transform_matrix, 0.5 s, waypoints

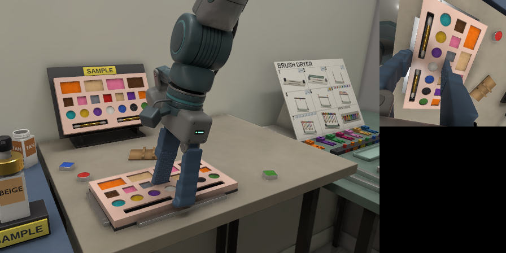R 442 -80 29, 23 9 -97, 90 -41 17, 63. Base. Camera 132 315 291, 51 -80 -31, -84 -55 2
matrix: 0.379 0.897 0.228 0.442 0.908 -0.408 0.093 -0.080 0.176 0.172 -0.969 0.029; gripper: 0.063
base: 0.000 0.000 0.000

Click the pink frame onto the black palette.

matrix: 0.376 0.898 0.228 0.442 0.910 -0.405 0.092 -0.079 0.175 0.173 -0.969 0.032; gripper: 0.056
